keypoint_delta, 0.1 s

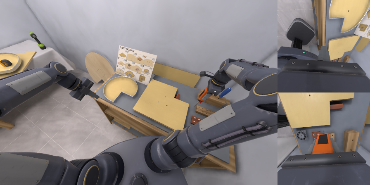R 431 490 356, -1 100 0, 48 1 88, 42. L -251 448 319, 41 91 11, 52 -33 79, 0. Base. Head -14 52. Camera 739, 0 79 62, 100 0 0

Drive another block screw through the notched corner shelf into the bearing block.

R563500482507501509498501492 L500500500 B500500500
